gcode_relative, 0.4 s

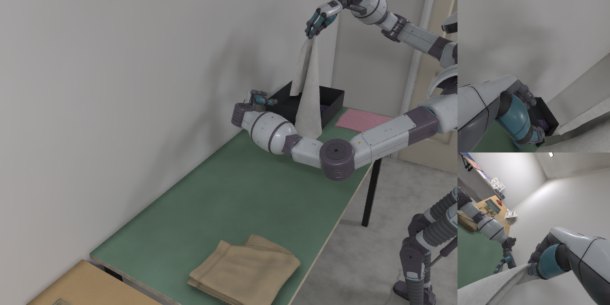R 684 49 1418, 45 28 -85, 19 90 40, 0, tips 23 52 154, 30 70 156, 7 62 155. L 808 200 1146, -42 -88 -21, -90 43 0, 57, tips 21 -19 154, 30 -96 155, 6 -96 154. Base. Camera 35 1725 1905, 47 -71 -52, -84 -54 -2

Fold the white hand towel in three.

T1 G91 G1 X0.1 Y-4.1 Z-0.2 A-0.8 B0.1 C9.2 S0.4
T2 G91 G1 X0.0 Y0.0 Z0.0 A0.0 B0.0 C0.0 S57.0
